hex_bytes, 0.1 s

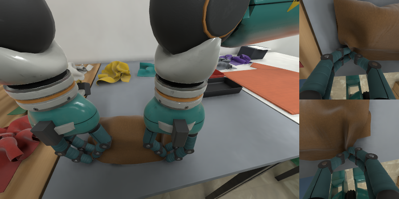R 37 230 114, 0 100 0, 100 0 0, 0, tips 0 -8 146, 12 5 148, -12 5 148. L -125 230 112, 0 100 0, 100 0 4, 0, tips 0 10 146, 12 -4 147, -12 -4 147. Base. Head -12 38. Camera 248, 0 61 79, 100 0 0

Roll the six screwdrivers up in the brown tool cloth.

800800800800800800FFF80083D7E38007D17E48007CC7E3800800800800800800FFF8007C57E780082D7F380082D7F3800800800800800
